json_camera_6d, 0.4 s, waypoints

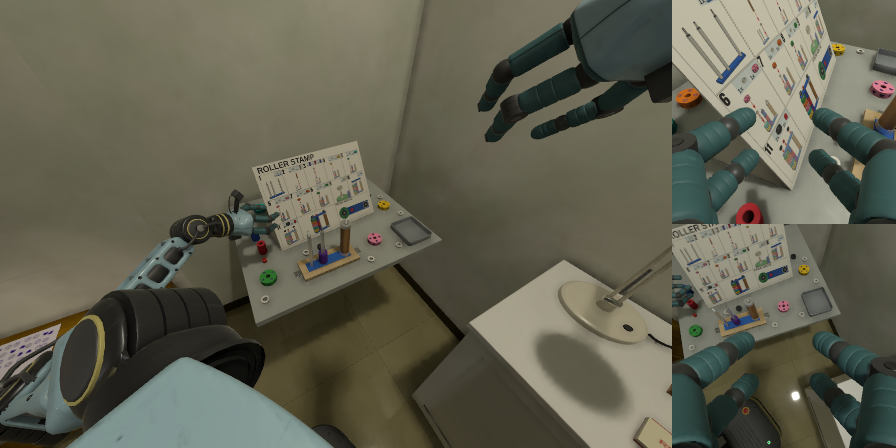R 201 -120 247, -11 14 98, 99 -10 12, 42, tips 19 -29 131, 19 29 131, -19 29 131, -19 -28 131. L -210 -22 690, 54 -17 83, 81 39 -44, 40, tips 19 28 131, 19 -28 131, -19 -28 131, -19 28 131. Base. Head 40 41. Camera 605, 0 -75 -66
{"right": {"position": [0.201, -0.120, 0.247], "rotation": [-0.117, -0.985, 0.127, 0.987, -0.102, 0.121], "gripper": 0.042, "thumb": [0.019, -0.029, 0.131], "index": [0.019, 0.029, 0.131], "middle": [-0.019, 0.029, 0.131], "ring": [-0.019, -0.028, 0.131]}, "left": {"position": [-0.210, -0.022, 0.690], "rotation": [0.244, -0.906, -0.347, 0.808, 0.388, -0.444], "gripper": 0.040, "thumb": [0.019, 0.028, 0.131], "index": [0.019, -0.028, 0.131], "middle": [-0.019, -0.028, 0.131], "ring": [-0.019, 0.028, 0.131]}, "base": [0.000, 0.000, 0.000], "head": [0.706, 0.720]}

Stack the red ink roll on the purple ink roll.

{"right": {"position": [0.201, -0.120, 0.247], "rotation": [-0.117, -0.985, 0.127, 0.987, -0.102, 0.120], "gripper": 0.042, "thumb": [0.019, -0.029, 0.131], "index": [0.019, 0.029, 0.131], "middle": [-0.019, 0.028, 0.131], "ring": [-0.019, -0.029, 0.131]}, "left": {"position": [-0.258, 0.029, 0.741], "rotation": [0.220, -0.912, -0.347, 0.839, 0.358, -0.410], "gripper": 0.040, "thumb": [0.019, 0.029, 0.131], "index": [0.019, -0.029, 0.131], "middle": [-0.019, -0.028, 0.131], "ring": [-0.019, 0.029, 0.131]}, "base": [0.000, 0.000, 0.000], "head": [0.705, 0.721]}
